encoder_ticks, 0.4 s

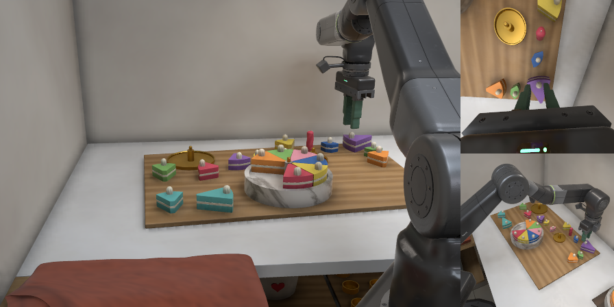R joints 51 69 33 0 79 -106, 466 -607 84, 1 1 -100, 81 -58 0, 26. Torso joints 445. Base. Camera -46 599 462, 56 -76 -34, -80 -59 0
2630,2829,2419,2053,2944,845,26,445,0,0,2048

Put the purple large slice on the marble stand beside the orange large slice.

2634,2846,2399,2049,2947,824,26,445,0,0,2048
